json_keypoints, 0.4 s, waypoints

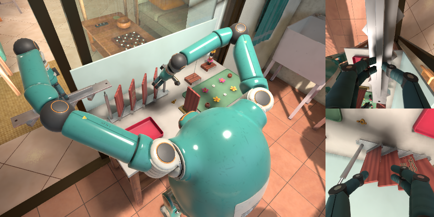R 485 -52 1038, 51 6 -86, -33 94 -13, 50, tips 0 -34 145, 12 33 147, -12 33 147. L 530 423 1127, -12 -14 -98, 99 3 -12, 6, tips 0 11 145, 12 -12 146, -12 -12 147. Base. Camera -167 390 1746, 52 -38 -77, -54 -84 5
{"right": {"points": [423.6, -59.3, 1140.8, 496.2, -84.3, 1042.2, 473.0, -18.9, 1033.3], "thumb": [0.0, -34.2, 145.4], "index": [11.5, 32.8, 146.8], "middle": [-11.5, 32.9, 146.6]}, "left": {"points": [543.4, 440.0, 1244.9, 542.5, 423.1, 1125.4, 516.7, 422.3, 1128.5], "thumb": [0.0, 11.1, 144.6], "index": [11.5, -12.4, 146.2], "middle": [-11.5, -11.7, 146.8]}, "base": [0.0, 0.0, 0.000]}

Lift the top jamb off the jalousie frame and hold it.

{"right": {"points": [440.9, -69.4, 1179.1, 499.7, -88.2, 1070.4, 460.3, -30.9, 1061.7], "thumb": [0.0, -34.2, 145.3], "index": [11.5, 33.7, 146.4], "middle": [-11.5, 32.9, 145.9]}, "left": {"points": [539.8, 484.6, 1245.3, 535.9, 468.1, 1126.1, 516.0, 467.5, 1128.5], "thumb": [0.0, -20.0, 124.5], "index": [11.5, 12.4, 132.7], "middle": [-11.5, 16.7, 131.3]}, "base": [0.2, 0.0, 0.000]}
